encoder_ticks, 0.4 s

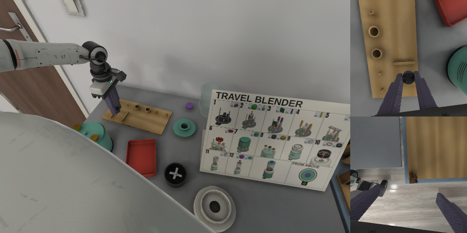R joints 42 92 -42 123 -89 90 22, 329 -410 964, 0 0 -100, 18 -98 0, 128. L joints 74 82 -96 86 -91 68 -64, 390 551 828, 1 1 -100, -93 -38 -1, 26. Torso joints 392. Base. Head 36 49. Camera 133 46 1358, 53 39 -76, 59 -81 0
2527,3090,1574,3447,1039,3070,2296,128,2895,2985,953,3022,1011,2820,1318,26,392,0,0,2048,2459,2606

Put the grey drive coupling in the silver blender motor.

2532,3089,1579,3447,1043,3079,2297,128,2950,3175,1007,3265,1002,2937,1416,0,388,0,0,2048,2459,2605
